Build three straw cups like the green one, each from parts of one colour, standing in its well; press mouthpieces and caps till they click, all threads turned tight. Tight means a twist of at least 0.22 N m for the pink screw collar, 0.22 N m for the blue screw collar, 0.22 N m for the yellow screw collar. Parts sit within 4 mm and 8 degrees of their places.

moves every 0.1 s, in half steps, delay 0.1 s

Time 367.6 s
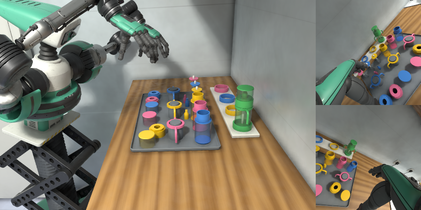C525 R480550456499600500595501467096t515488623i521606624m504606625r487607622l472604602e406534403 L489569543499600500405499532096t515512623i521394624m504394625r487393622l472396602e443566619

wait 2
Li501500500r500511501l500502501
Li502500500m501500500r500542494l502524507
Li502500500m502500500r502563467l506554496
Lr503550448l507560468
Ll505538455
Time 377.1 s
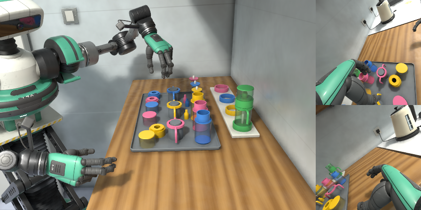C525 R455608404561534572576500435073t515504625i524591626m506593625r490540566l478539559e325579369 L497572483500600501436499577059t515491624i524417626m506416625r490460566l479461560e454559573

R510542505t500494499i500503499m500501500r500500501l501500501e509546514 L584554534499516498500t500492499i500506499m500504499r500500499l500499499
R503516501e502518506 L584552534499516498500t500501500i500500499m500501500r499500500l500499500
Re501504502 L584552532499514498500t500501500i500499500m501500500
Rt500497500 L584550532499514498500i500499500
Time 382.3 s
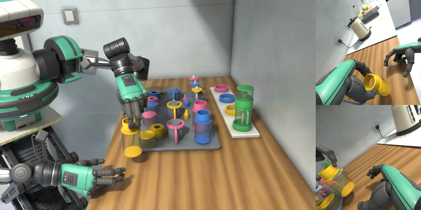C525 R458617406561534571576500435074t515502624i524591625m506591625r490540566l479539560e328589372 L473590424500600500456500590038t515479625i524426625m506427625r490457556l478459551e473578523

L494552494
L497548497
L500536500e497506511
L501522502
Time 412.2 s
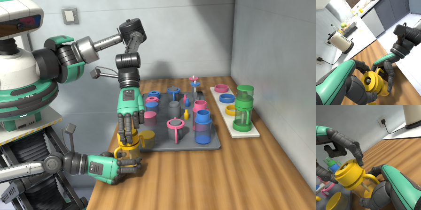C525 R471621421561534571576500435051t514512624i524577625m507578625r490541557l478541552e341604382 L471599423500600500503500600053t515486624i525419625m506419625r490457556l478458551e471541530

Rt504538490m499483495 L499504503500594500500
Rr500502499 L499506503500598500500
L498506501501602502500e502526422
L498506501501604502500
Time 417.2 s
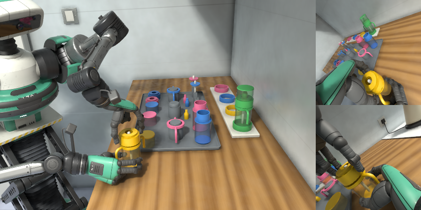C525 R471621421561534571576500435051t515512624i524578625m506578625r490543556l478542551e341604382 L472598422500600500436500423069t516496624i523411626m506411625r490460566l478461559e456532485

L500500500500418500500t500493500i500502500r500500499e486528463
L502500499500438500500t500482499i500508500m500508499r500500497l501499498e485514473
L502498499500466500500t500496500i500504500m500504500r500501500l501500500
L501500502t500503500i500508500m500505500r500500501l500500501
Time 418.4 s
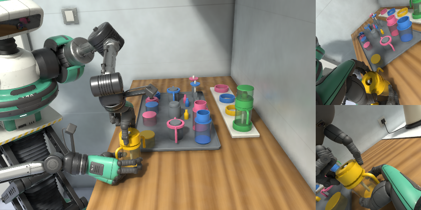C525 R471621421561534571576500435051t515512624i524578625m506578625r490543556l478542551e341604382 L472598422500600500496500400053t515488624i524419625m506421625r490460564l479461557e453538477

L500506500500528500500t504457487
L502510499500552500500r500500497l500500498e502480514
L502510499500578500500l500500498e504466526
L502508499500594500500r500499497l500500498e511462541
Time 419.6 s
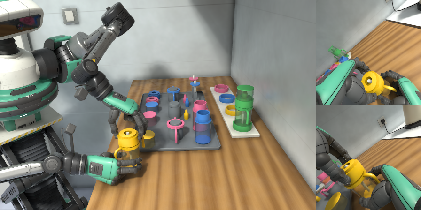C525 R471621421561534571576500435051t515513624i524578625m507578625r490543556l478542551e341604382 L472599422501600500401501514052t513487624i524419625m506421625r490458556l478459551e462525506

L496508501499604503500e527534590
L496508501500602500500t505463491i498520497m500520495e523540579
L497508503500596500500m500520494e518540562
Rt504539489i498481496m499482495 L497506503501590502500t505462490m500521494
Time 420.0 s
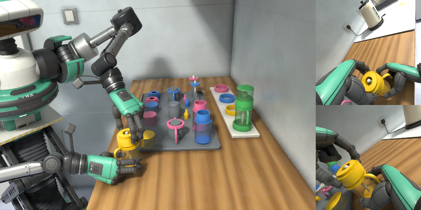C525 R471621421561534571576500435050t514512624i524578625m507578625r490543556l478542551e341604382 L472599422501600500437500578052t513487624i524419625m506421625r490457556l478458551e467531524

L496506501501586502500t505461489i498521496
L498506501499586503500i498522496e525578517
L499508504501588502500t506460489m499522493e525598498
L502508506501594502500
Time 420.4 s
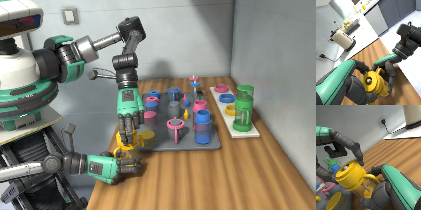C525 R471620421561534571576499435051t514512624i524577625m507578625r490543556l478542551e341604382 L471599422501600500497500600052t513487624i524419625m506421625r490457556l478458551e471542530

L501508504501600502500
L499508503501604502500
Rt506539490i498483497 L497508503501604502500e499524418
L499508503501604502500e490512404
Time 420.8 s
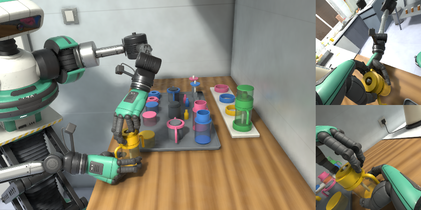C525 R471621421561534572576500435051t514512624i524577625m507578625r490543556l478542551e341604382 L472599423501600500563500578052t514487624i523419625m505422625r490457556l478458551e474555521

L499508503502604499500e483508394
L498510501502604499500e472500393
L498510501503598501500e465498398
L499508503503582501500e467500416
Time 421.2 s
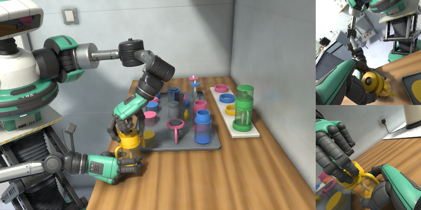C525 R471621421561534571576499435051t515512624i525577625m507578625r490543556l478542551e341604382 L472599423501600499599499513052t514488624i523420625m505422625r490457556l478458551e470556500

Rt504538490m498484496 L499508504503560501500e473502443
L499508504502532499500t499458488m501519494
hold
Ri498484497m499486497 L502510506t494457487
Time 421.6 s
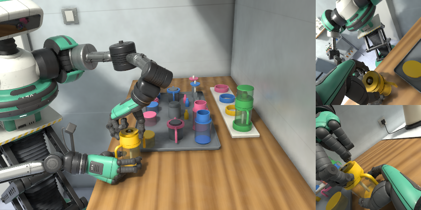C525 R471621421562534571576499435051t516511624i524577625m506577624r490543556l478542551e341605383 L472599422500600499596499471051t522489624i522420625m504424624r490457556l478458551e465555488

Rt503538491i498485497 Lt493457487
Rt502524497i499491499m500492499 L501508504503498501500
Rt500504500i500498500m500498500 L501504504503488501500t492457487m502518495
Rt500500499i500501500m500501500 L501500504503484501500t495473495i500513498m501511497
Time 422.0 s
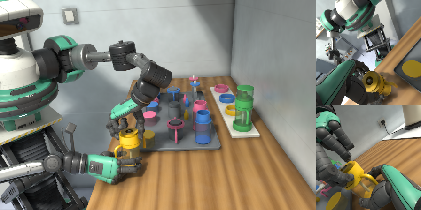C525 R471621421562534571575499434051t516510625i524577625m506576624r490543556l478542551e341605383 L472599422500600499596500472052t520488624i522420625m504424625r490457556l478458551e465555488

Rt500500499i500502500m500502500 Lt502496500i500502500m500503499
Rt499500500i500503500m500503500 L501500502500498500500t507501500i499500500m499502499
Rt499499500i500503500m500503500 Lt506501500i499499500m499501500
Rt499496500i500506500m500506500r500498502l500499502
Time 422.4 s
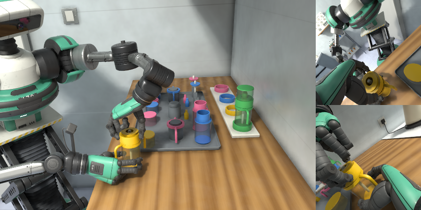C525 R471621421561534571576500435056t517507624i524578625m506578625r490543556l478542551e341604382 L472599423500600500598500480055t518491625i523419625m504423625r490457556l478458551e466555490

Rt499499500i500504500r500499504l500499503 Lt501500500i500498500m500499500
Ri500505500m500505501r500498507l501498506 Lt499505500i500493500m501493500r500501502l500501501
Rl500499504 Lt496503500i501493500m502491500r500503503l501503503
Rt499501500r500500504l500500503 Lt496501500i501497500m502494500r500502506l501502505
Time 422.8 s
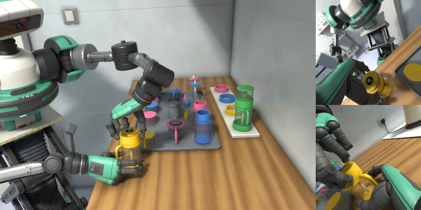C525 R471621421561534571576500435064t516505624i524584625m506584625r490542560l478540554e341604382 L472599423500600500598500479060t520493624i522416625m504420625r490457556l478459551e466555490

Rt499501500r500500502l500500502 Lt496498500i501502500m501499500r500501504
R496500495t500497500i500505500m500505500r500500502l501500503 Lt498500500i501501500m501498500l500500502
R483496480t500496500m500506500l501500503 Lt499500500r500500502l500500502
R471494467i500504500r500499501l501499503 L500488500
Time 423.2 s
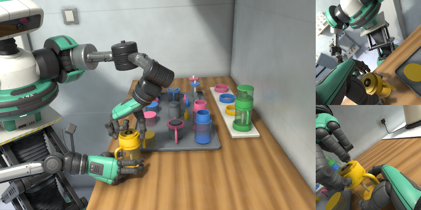C525 R471621421561534571576500435066t515506624i524587625m506587626r490541564l478540558e341604382 L472599423500600500598500479065t516493624i523413625m506414625r490459561l479461556e466555490

R467492462r500499501 L498456501r500500502
R467492462l500499500 L503436510500496500500t499495500i500504500m500505500r500500503l500500503
R467492462 L519446532500488500500t499490500i500510500m500510500e511474534
R467492464l500500499 L537472555500478500500t500488500i500512500m500512500e525486563
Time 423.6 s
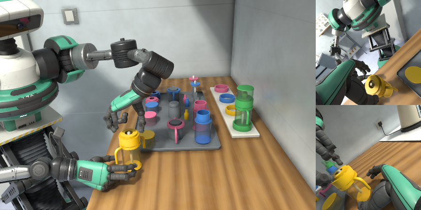C525 R464619413561534571576500435074t515502624i524591625m506592625r490540566l479539561e334598377 L472592423500600500598500480064t515493624i524414625m506414625r490460564l478461558e466553490

R470492466 L549500574500468500500t500489500i500512500m500512500e532500593
R474494473 L557518585500462500500t500490500i500512500m500512500e530510606
R487498485 L559524590500460500500t500491500i500505500m500505500e524514606
R496498495 L559524590500460500500t500497500i500505500m500504500e514512601
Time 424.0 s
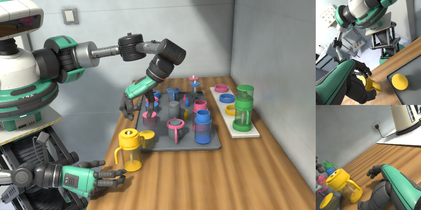C525 R458618405561534571576500435074t515502624i524591625m506592625r490540566l479539560e327591373 L482590438500600500600500502035t515479625i524429626m506429625r490459566l478461560e472552508

L556526589500462500500t500496500m500502500
L556524589500462500500t500493498i499505499m500505499l501500499
L558526588501460502500t500499500i500501500m500501500l501500500
L558524588500460500500t500501500
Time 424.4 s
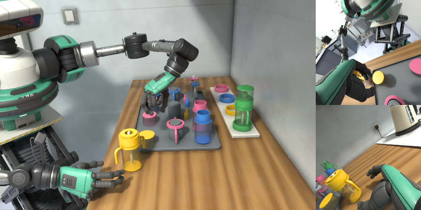C525 R457618405561534571576500435074t515502624i524591625m506592625r490540566l479539560e327590373 L494596457500600500595500531023t515472624i524434625m506434625r490459566l478461560e474555529

L558524588500462500500t500502501
L556524589500462500500i500499500e482506567
L558524588502462499500
L558524588502462499500
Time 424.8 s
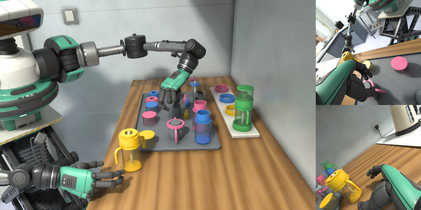C525 R457618405561534571576500435074t515502624i524591625m506592625r490540566l479539560e327590373 L507601476500600500582500557024t515473625i524434626m506434625r490459566l479461560e471558545

L558524588500460500500
L552528582500464500500
L539534563500474500500
L525534538502484499500
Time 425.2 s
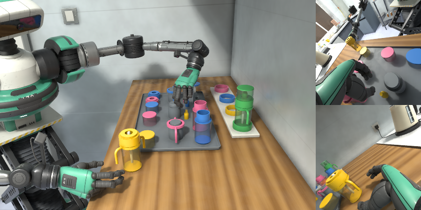C525 R457618405561534571576500435074t515502624i524591625m506592625r490540566l479539560e327590373 L519607495500600500562501578024t515473625i524434625m506434625r490459566l479461560e467561555

L511520515501492497500
L501504504
L498498501
hold
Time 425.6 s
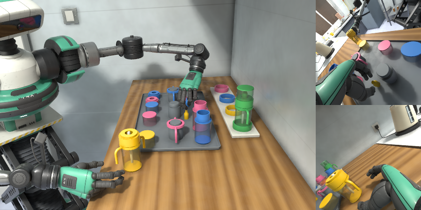C525 R457618405561534571576500435074t515502624i524591625m506592625r490540566l479539560e327590373 L522612500500600500556500583024t515473625i524434625m506434625r490459566l479461560e466562557

hold
hold
L499500498
hold
hold
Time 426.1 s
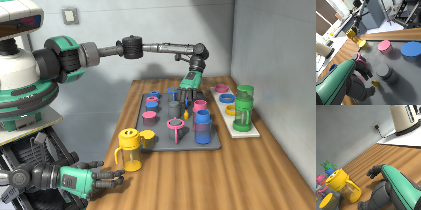C525 R457618405561534571576500435074t515502624i524591625m506592625r490540566l479539560e327590373 L522612500500600500556500583024t515473625i524434625m506434625r490459566l479461560e466562557

L499516496
L499532492
L500538494
L502534499
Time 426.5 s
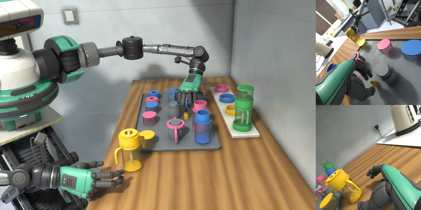C525 R457618405561534571576500435074t515502624i524591625m506592625r490540566l479539560e327590373 L522615499500600500556500583024t515473625i524434625m506434625r490459566l479461560e466563556

L501520502
L498508501
hold
Lt500496500i500503500m500502500
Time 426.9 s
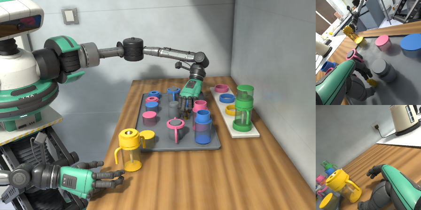C525 R457618405561534571576500435074t515502624i524591625m506592625r490540566l479539560e327590373 L522620499500600500556500583024t515473625i524434625m506434625r490459566l479461560e467564556

Lt500494500i500505500m500505500
Li500505500
Lt500495500i500505500m500505500
Lt500499500i500501500m500505500
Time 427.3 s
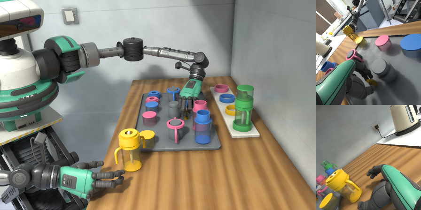C525 R457618405561534571576500435074t515502624i524591625m506592625r490540566l479539560e327590373 L522620499500600500556500583015t515468625i524438626m506438625r490459566l479461560e467564556

Lm500505500
Lt501495498i500503499m500501499
Lt501487496i499507498m500503498r500500498l500500498
L500494500t501483495i499508498m499504497r500500497
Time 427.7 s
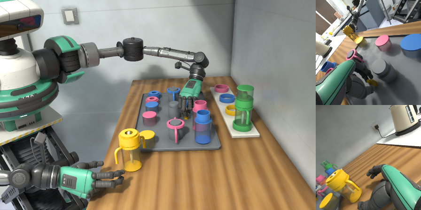C525 R457618405561534571576500435074t515502624i524591625m506592625r490540566l479539560e327590373 L522620499500600500556500583013t515468625i524439626m507441626r490459566l479461560e467564556

L497466499t501485496m499506498l501500497e499486503
L493438492500498500500t502486496i498508498r500500497
L479426469500492500500i498509497m500506497r500500497l501499497
L463434445501484502500
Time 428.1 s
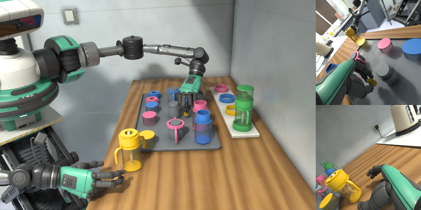C525 R458618405561534571576500435074t515502624i524591625m506592625r490540566l479539560e327590373 L521613498501600500556500583010t514465624i524439626m506441625r490460562l479461557e466562556

L451448426500478500500t503486495i498510497m500506497r500500497l500500498
L446464417500476500500t503485495l500500498
L443470413498476501500t503484495r500499497l500500498
L443472413498478501500t503483494i498511496m500507497l500499498
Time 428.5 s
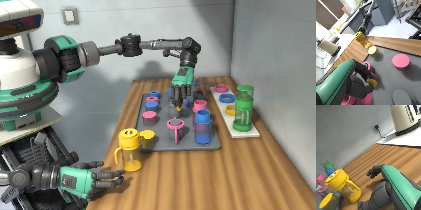C525 R457618405561534571576500435074t515502624i524591625m506592625r490540566l479539560e327590373 L512602484501600501543499590010t514465624i524439626m506441625r491460559l479460554e465560559

L443472413498476501500t503482494r499499498e506486492
L443472413499476503500r499499499l500499499
L443472413498476501500i498511496r499499499
L443472413498476501500r500499499l500499499
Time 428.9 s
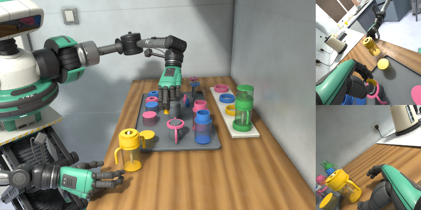C525 R457618405561534571576500435074t515502624i524591625m506592625r490540566l479539560e327590373 L500596465500600500527500596010t514465624i524439626m506441625r490459557l479459552e466558557

L443472413498476501500
L443472413498476501500
L443472413500476500500e516470451
L443472413500476500500e514464445
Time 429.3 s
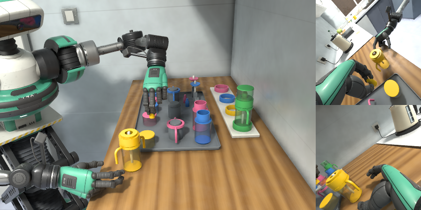C525 R457618405561534571576500435074t515502624i524591625m506592625r490540566l479539560e327590373 L487590446500600500509500600010t514465624i524440626m506441625r490458556l478458551e469555549

L443472415498476501500
L445478421498478501500
L459494440500484500500
L475512462500488500500
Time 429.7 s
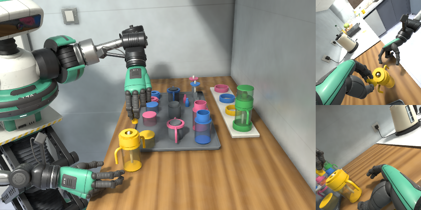C525 R457618405561534571576500435074t515502624i524591625m506592625r490540566l479539560e327590373 L475585428500600500492500600010t514465624i524440626m506441625r490458556l478458551e472547535

L488514483
hold
L501500502498500501500
L501498502
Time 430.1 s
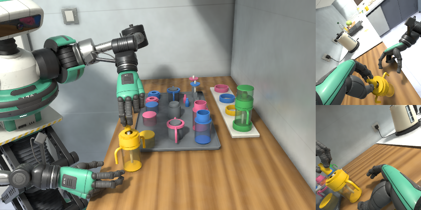C525 R457618405561534571576500435074t515502624i524591625m506592625r490540566l479539560e327590373 L472587422500600500487500599010t514465624i524440626m506441625r490458556l478458551e472546530

L500500500t505478492i497513495m499509496r500499500
L501506502t505473489i497516494m499511495
L503512503
L503512503t505473488
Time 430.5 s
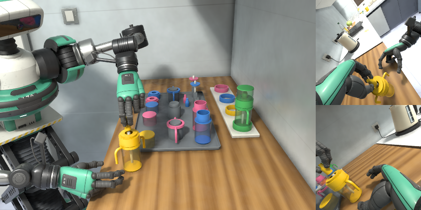C525 R457618405561534571576500435074t515502624i524591625m506592625r490540566l479539560e327590373 L472587423500600500487500599010t514465624i524440626m506442625r490457556l478458551e472547531

L503510501i496517493
L500512500503500501500
L498512501
L498508501500500500500e500494500
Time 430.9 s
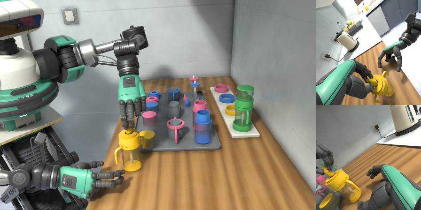C525 R457618405561534571576500435074t515502624i524591625m506592625r490540566l479539560e327590373 L473590423500600500487500599009t515464624i524439626m506442624r490457556l478458551e472548531

hold
hold
hold
L501512502
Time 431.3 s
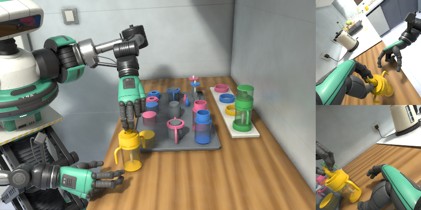C525 R457618405561534571576500435074t515502624i524591625m506592625r490540566l479539560e327590373 L473590423500600500487500599009t515464624i523439626m505442624r490457556l478458551e472547531

L501520502
L499526503
L499528503
L501532502
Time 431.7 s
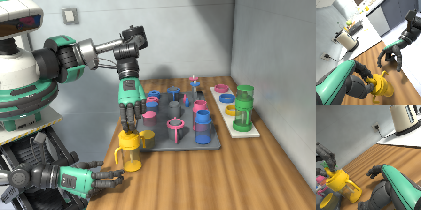C525 R457618405561534571576500435074t515502624i524591625m506592625r490540566l479539560e327590373 L473592423500600499487501599009t515464624i523439626m505442624r490457556l478458551e472548531

L501536502t503473488i498516494m500511495
L501532502
hold
hold
L501516502
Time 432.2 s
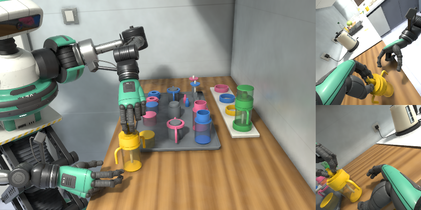C525 R457618405561534571576500435074t515502624i524591625m506592625r490540566l479539560e327590373 L473593423501600498486502599009t515465624i524440625m506443624r490457556l478458551e472549532

L501502502t502479492i498511496m500508496
L501500502t501493498i499504499m500503499
Lt500501500i499500500m500500499
Lt500501500i500499500m500499500
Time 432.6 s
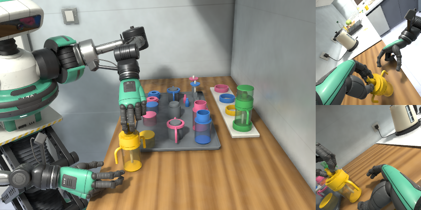C525 R457618405561534571576500435074t515502624i524591625m506592625r490540566l479539560e327590373 L473593423500600500486500599009t515465624i525439626m506442624r490457556l478458551e472548531

Lt500502500i500499500m500498500
Lt500502500i500498500m500497500
Lt500506500i499495500m500494500r500501501l500501501
Lm500494501r500500503
